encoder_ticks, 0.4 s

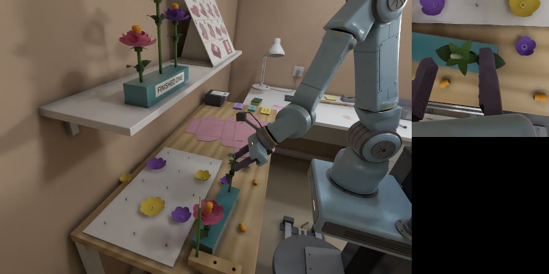R joints -14 18 24 140 57 -34 156, 455 210 167, 69 16 -71, 23 -97 -1, 46. Torso joints 481. Base. Camera 390 753 535, 25 -83 -50, -95 -32 6
1891,2251,2316,3637,2693,1667,3827,46,481,0,0,2048

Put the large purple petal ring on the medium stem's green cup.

1895,2234,2315,3645,2693,1680,3819,46,481,0,0,2048
